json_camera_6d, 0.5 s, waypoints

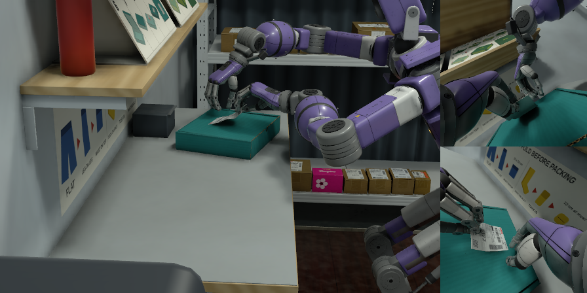R 10 -126 2084, 1 96 28, -90 13 -41, 20, tips 15 29 125, 21 64 125, 4 65 125, -13 65 121. L 63 -115 2000, -70 49 52, 57 82 0, 0, tips 15 -42 124, 20 -51 125, 4 -52 124, -12 -47 120. Base. Camera 655, 1 -94 -33
{"right": {"position": [0.010, -0.126, 2.084], "rotation": [0.430, 0.251, -0.867, -0.903, 0.128, -0.411], "gripper": 0.020, "thumb": [0.015, 0.029, 0.125], "index": [0.021, 0.064, 0.125], "middle": [0.004, 0.065, 0.125], "ring": [-0.013, 0.065, 0.121]}, "left": {"position": [0.063, -0.115, 2.000], "rotation": [0.424, -0.295, 0.856, 0.570, 0.822, 0.001], "gripper": 0.000, "thumb": [0.015, -0.042, 0.124], "index": [0.020, -0.051, 0.125], "middle": [0.004, -0.052, 0.124], "ring": [-0.012, -0.047, 0.120]}, "base": [0.000, 0.000, 0.000]}

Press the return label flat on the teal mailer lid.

{"right": {"position": [0.008, -0.114, 2.055], "rotation": [0.436, 0.240, -0.867, -0.899, 0.146, -0.412], "gripper": 0.021, "thumb": [0.015, 0.029, 0.125], "index": [0.021, 0.065, 0.126], "middle": [0.004, 0.065, 0.125], "ring": [-0.013, 0.065, 0.122]}, "left": {"position": [0.067, -0.104, 2.002], "rotation": [0.424, -0.293, 0.857, 0.594, 0.804, -0.020], "gripper": 0.000, "thumb": [0.019, -0.065, 0.114], "index": [0.020, -0.035, 0.118], "middle": [0.005, -0.044, 0.119], "ring": [-0.012, -0.047, 0.120]}, "base": [0.000, 0.000, 0.000]}
